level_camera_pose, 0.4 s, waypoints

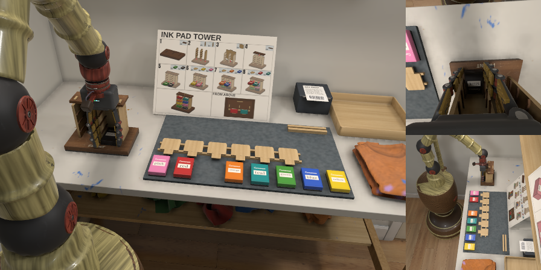R -274 617 836, 0 100 1, -99 0 11, 55. Base. Camera 662, 1 58 82, 100 -3 0
R431654459500600501401500511055 B500500500

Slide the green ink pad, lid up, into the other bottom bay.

R433654452500600500401500511055 B500501500
